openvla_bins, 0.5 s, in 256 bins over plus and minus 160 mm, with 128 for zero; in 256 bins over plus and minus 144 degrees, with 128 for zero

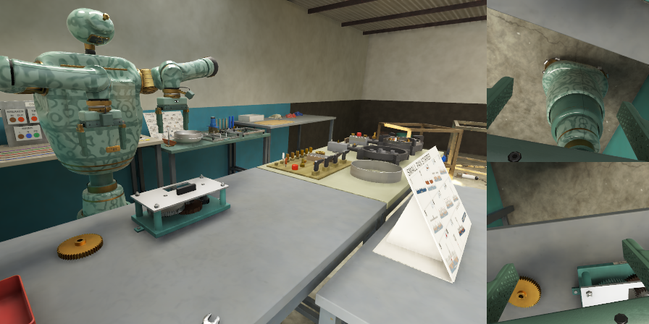R -446 -43 863, -1 96 26, 62 -20 76, 110. L -276 -133 1063, -2 97 26, -62 19 -76, 110. Base. Camera 399, 1 -96 -26

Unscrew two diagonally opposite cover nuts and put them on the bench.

128 128 128 128 128 128 255 128 128 128 128 128 128 255 162 132 127
